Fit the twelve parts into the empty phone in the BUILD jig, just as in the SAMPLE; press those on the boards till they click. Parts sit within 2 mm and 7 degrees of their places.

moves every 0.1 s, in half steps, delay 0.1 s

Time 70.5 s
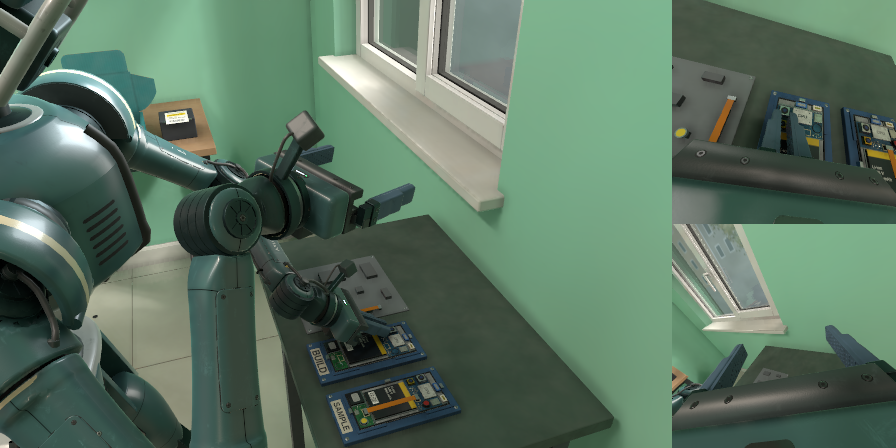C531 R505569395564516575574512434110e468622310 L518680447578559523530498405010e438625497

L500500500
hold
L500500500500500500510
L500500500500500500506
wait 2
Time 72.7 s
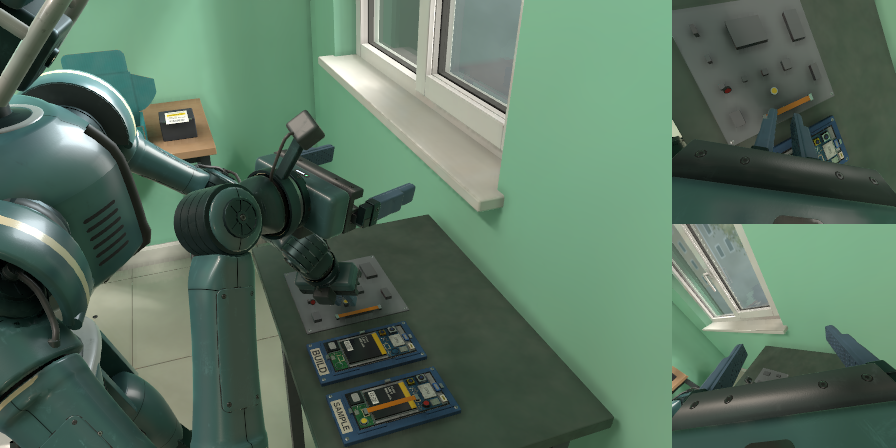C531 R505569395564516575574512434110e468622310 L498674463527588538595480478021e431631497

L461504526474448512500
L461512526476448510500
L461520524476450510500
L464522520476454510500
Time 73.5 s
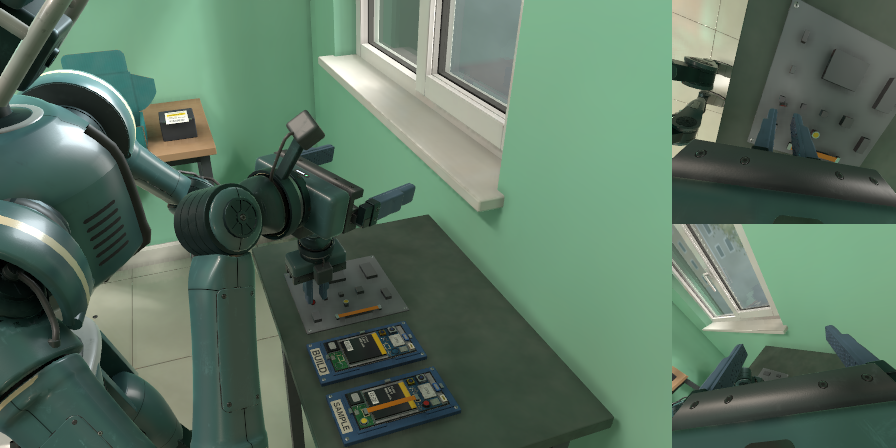C531 R505569395564516575574512434110e468622310 L483681472496599512589498547021e419636500

L498504502498498502500
L500500500
L500500500500500500500
L500502500
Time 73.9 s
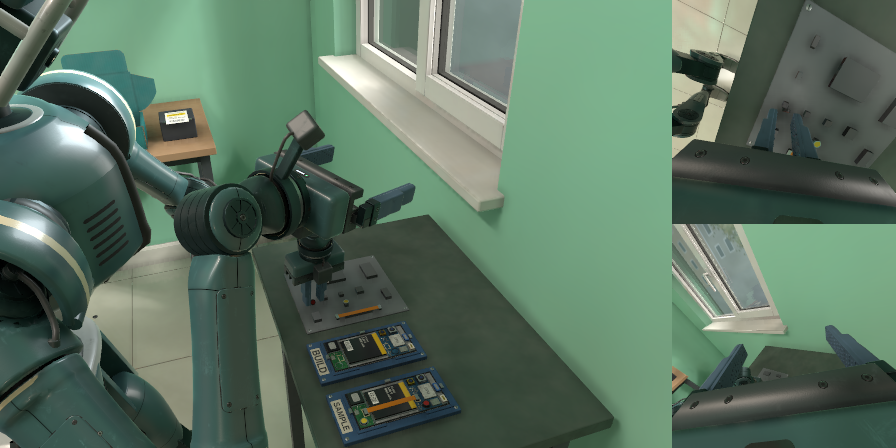C531 R505569395564516575574512434110e468622310 L483682472495599510587500549021e418636500

L502508500
L504516501502502498500
L502516500
L500510500
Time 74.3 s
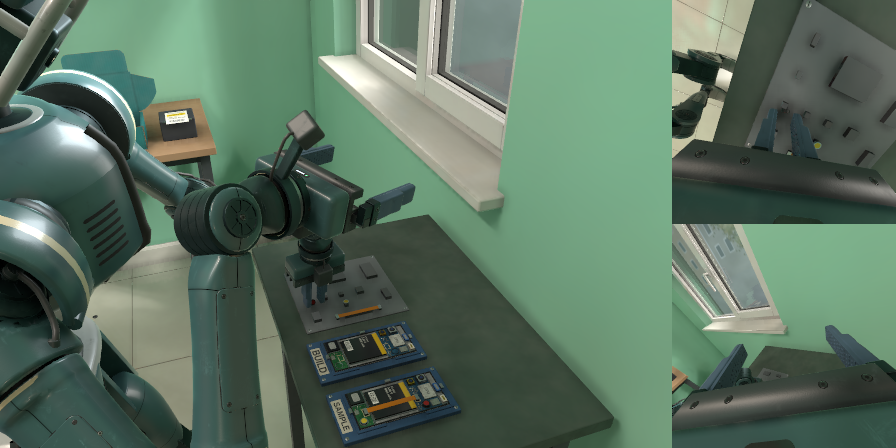C531 R505569395564516575574512434110e468622310 L483684472495599511588499548021e418636500

L500506500
L500502500
hold
L500500500500500500488
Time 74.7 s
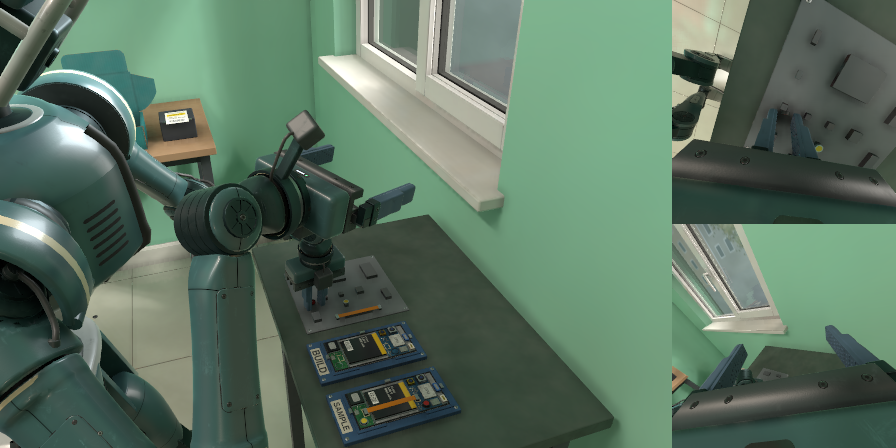C531 R505569395564516575574512434110e468622310 L483685472496599511588499548021e418636499

hold
hold
hold
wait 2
L500488500
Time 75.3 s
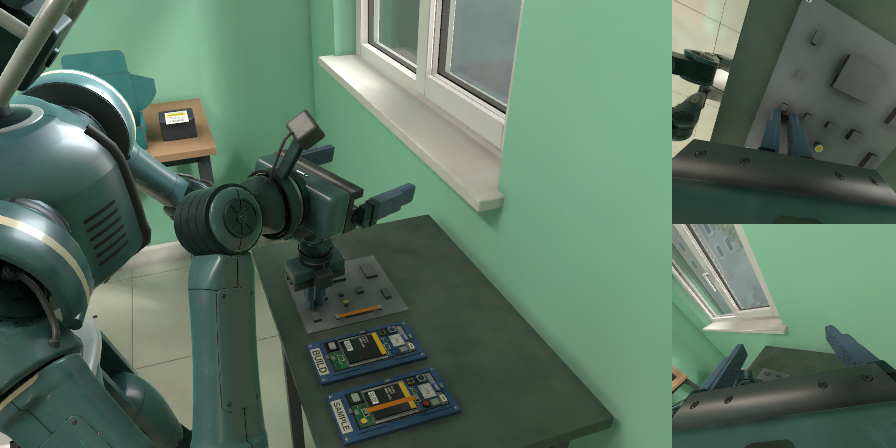C531 R505569395564516575574512434110e468622310 L483685472496599511588499548011e418636499

L500476500498500500500
L504474499487500494500
L507482497474500487500
L509492497463500479500
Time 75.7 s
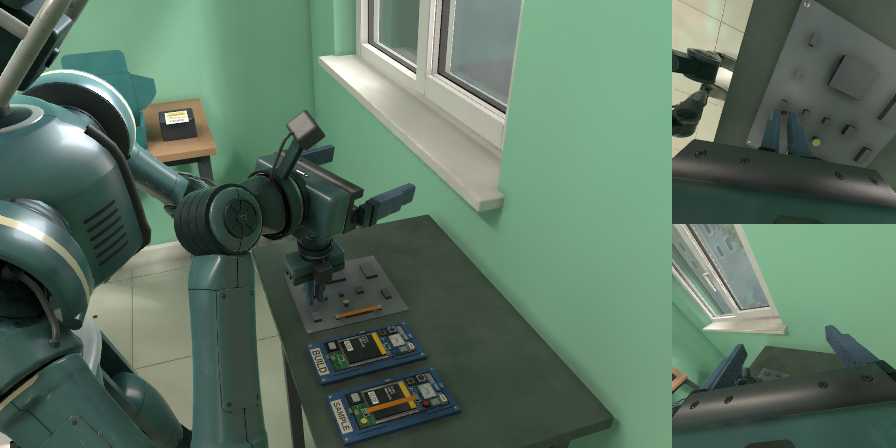C531 R505569395564516575574512434110e468622310 L484681472499600505588499548011e416636502

L511502496454500474500
L511506494448500473500
L512506492448502473500
L512506492452500473500
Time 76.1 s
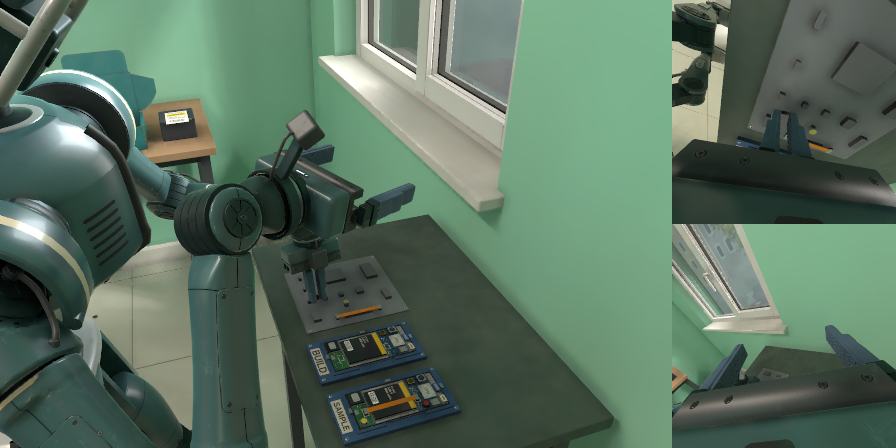C531 R505569395564516575574512434110e468622310 L486681471517594471588499548011e402636506

L511504494457500476500
L509504495467500482500
L507502497478500488500
L502502498489500494500
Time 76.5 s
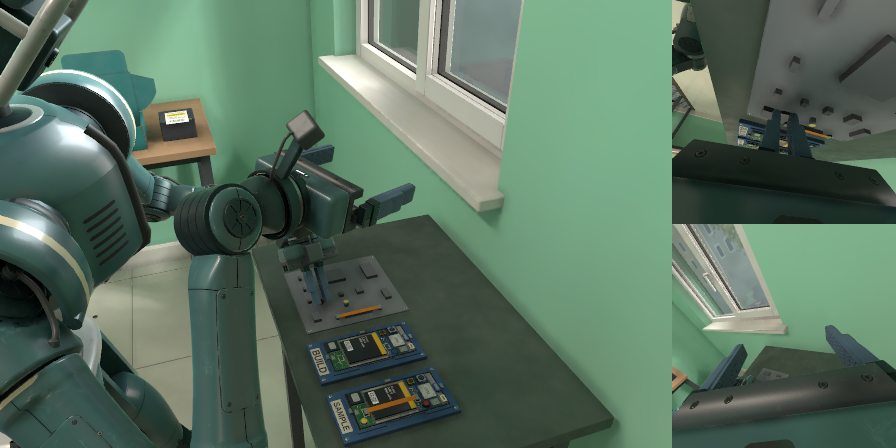C531 R505569395564516575574512434110e468622310 L488681470531577445588499548011e396638505

L500500498496500497500
hold
hold
L502504502
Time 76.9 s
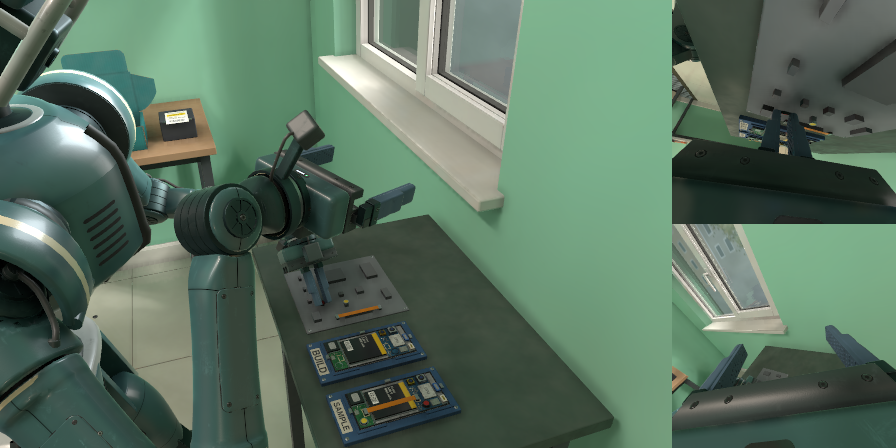C531 R505569395564516575574512434110e468622310 L488681470532576443588499548011e395638504

L501508504502498502500
L502510502
L500508500
hold
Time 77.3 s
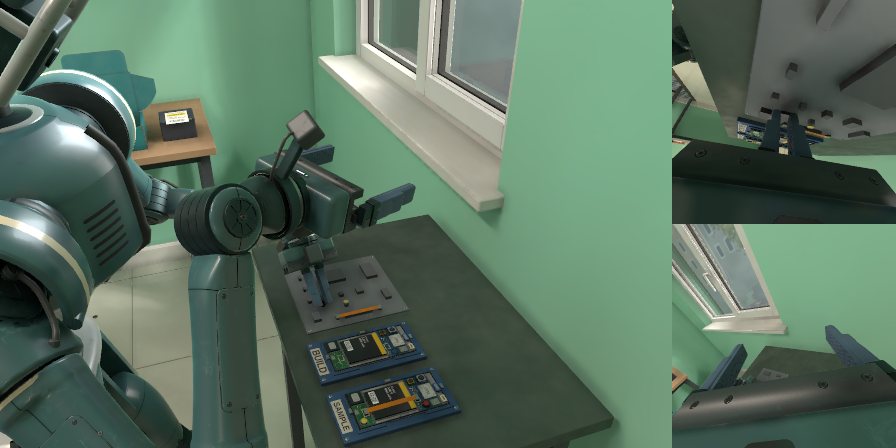C531 R505569395564516575574512434110e468622310 L489683471532577444587499549011e396638504

hold
hold
L500500500500500500507
hold
hold
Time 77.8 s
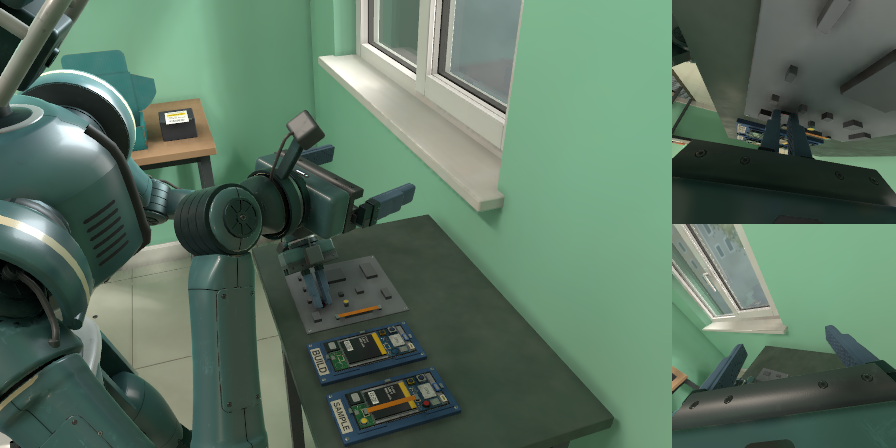C531 R505569395564516575574512434110e468622310 L489683470532577444587499549016e396638504

hold
L500494500
L500484500
L500482502505504497500
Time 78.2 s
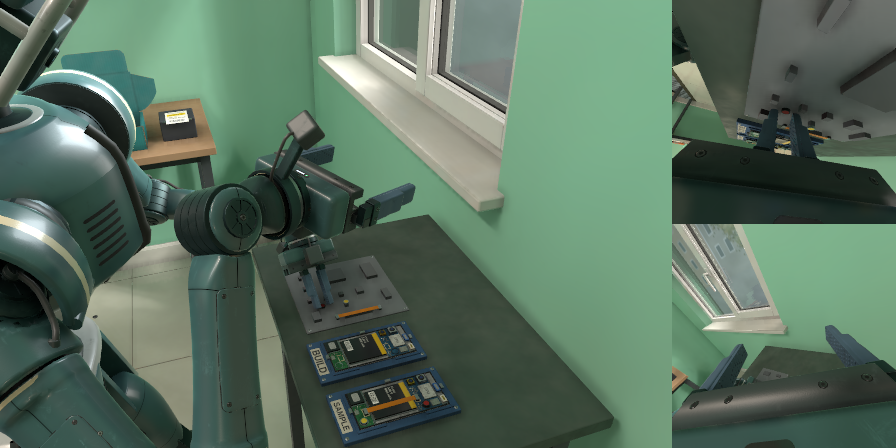C531 R505569395564516575574512434110e468622310 L489682470532577444587499549018e396638504

L499492504516512493500
L501500504528522489503
L501500504537530486500
L501498506542534483500
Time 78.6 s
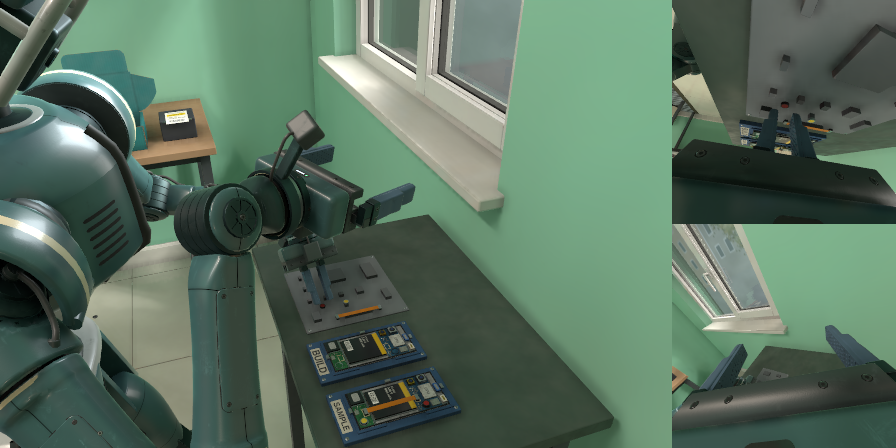C531 R505569395564516575574512434110e468622310 L489681471531583453592487537021e397636507

L501496506544536481500
L501498504546536482500
L501496504548536482500
L501496504546536482500
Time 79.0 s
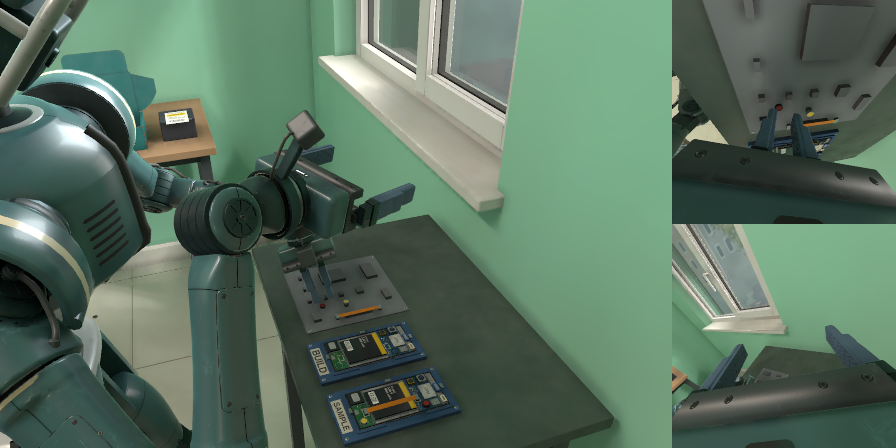C531 R505569395564516575574512434110e468622310 L489680472534591477594465500021e399633510

L501496504546538482500
L502496502546536482500e502498500
L502496502546536482500
L500496500546536482500
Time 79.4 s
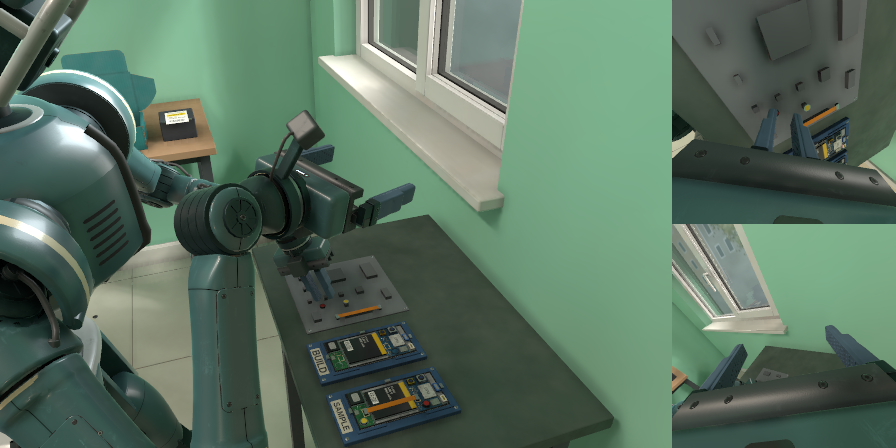C531 R505569395564516575574512434110e468622310 L489679473542591496585459467021e400632511

L500496502546538482500
L500496502546536482500
L500496500546536482500
L500498498546536482500
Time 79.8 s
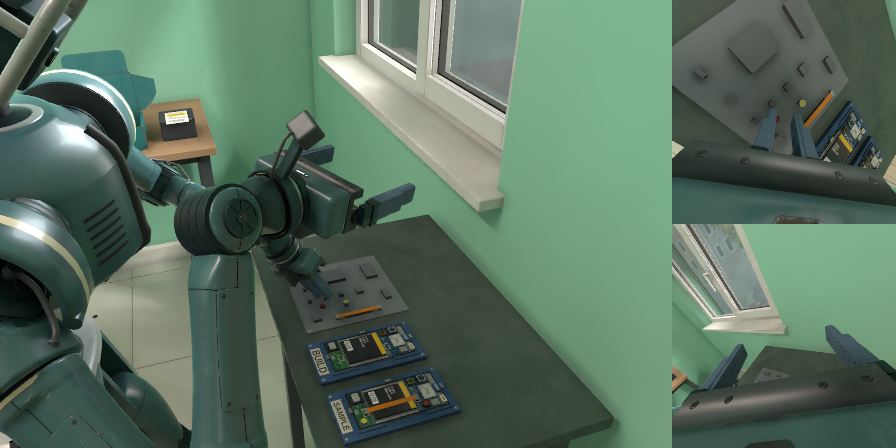C531 R505569395564516575574512434110e468622310 L489678473555582513566467433021e399631512

L500498498546536482500
L498498500544536481500
L498498500540532483500
L498500500531526485500
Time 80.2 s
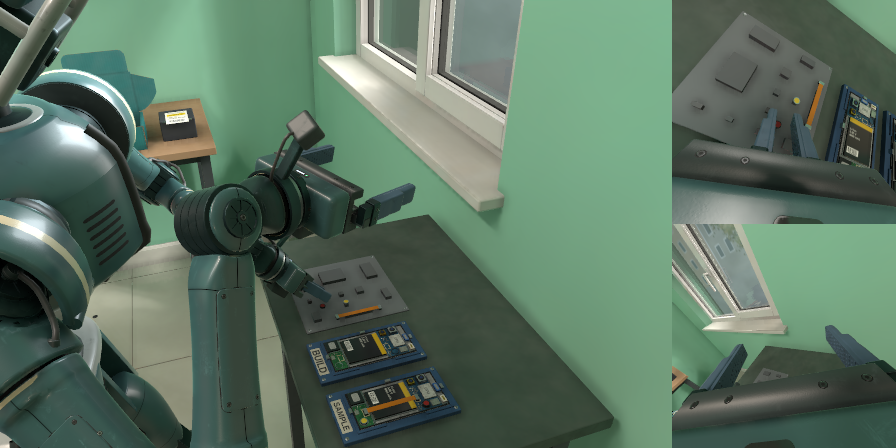C531 R505569395564516575574512434110e468622310 L488678472572565522538489408021e396630513

L498502500522518490500
L498502500515512495500
hold
hold
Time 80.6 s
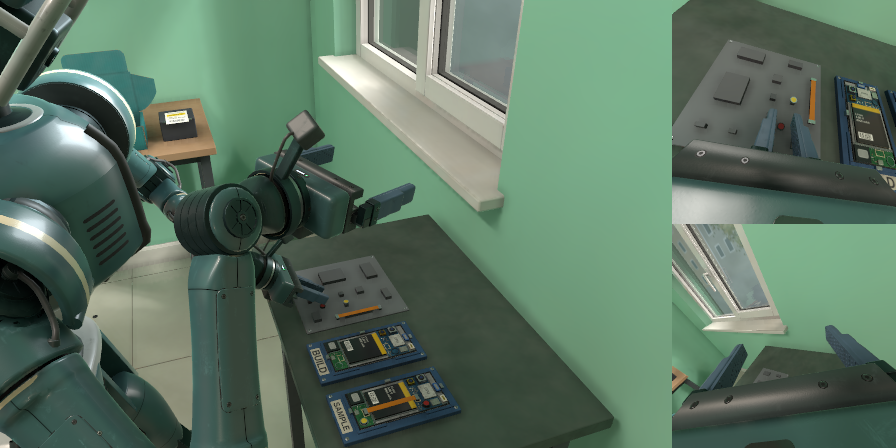C531 R505569395564516575574512434110e468622310 L488678472578559522529498404021e395630514

hold
L502514500
L504528501
L502526498500500498500
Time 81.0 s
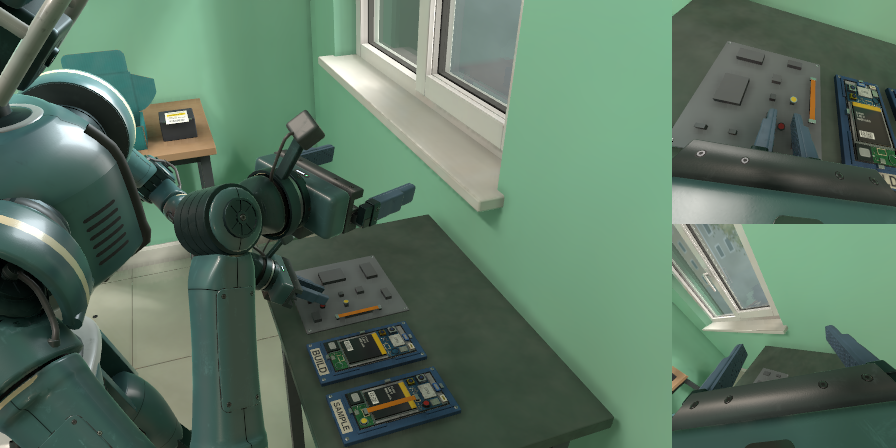C531 R505569395564516575574512434110e468622310 L489681472578559522529498404021e395631513

L500512500
L498506500
L500502500
hold
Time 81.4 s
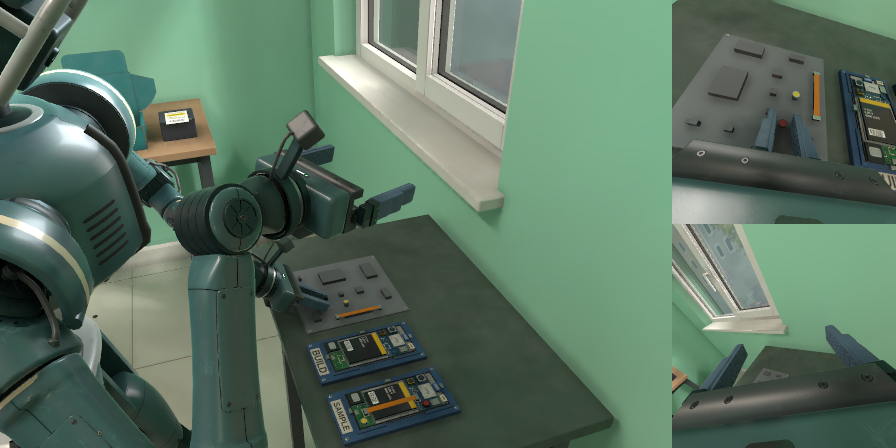C531 R505569395564516575574512434110e468622310 L488683472578558523529498404021e395631512

L500498500498500500479
hold
L500500500
hold
